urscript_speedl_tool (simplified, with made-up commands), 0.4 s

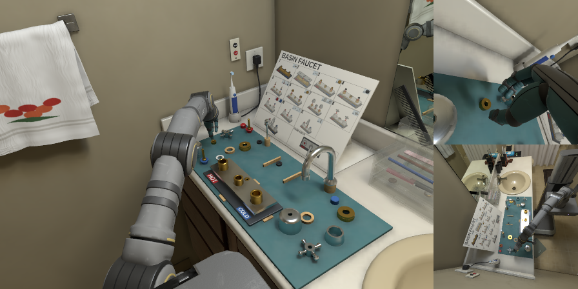R -78 572 969, 2 100 7, 20 -8 98, 30, tips 12 18 105, 20 61 106, 6 60 105. Base. Camera 630, -6 54 84, 99 11 0

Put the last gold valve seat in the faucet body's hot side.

speedl(in_tool([0.001, -0.001, 0.007, 0.00, 0.00, 0.00]), a=5)
rq_move(161)
set_thumb([0.000, 0.000, 0.000])
set_index([0.000, 0.000, 0.000])
set_middle([0.000, 0.000, 0.000])
set_base([0.000, 0.000, 0.000])
